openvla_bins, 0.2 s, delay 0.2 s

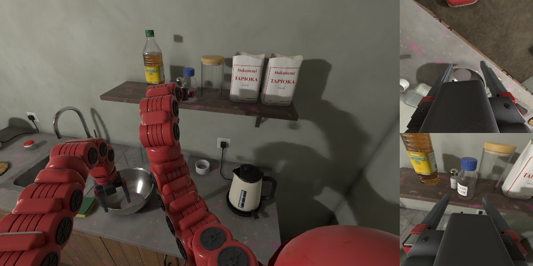R -64 -158 713, 14 -26 96, 99 8 -12, 80. L -307 265 685, 0 84 55, -87 27 -40, 68. Camera 842, 0 -83 -55

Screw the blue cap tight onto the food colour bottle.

done
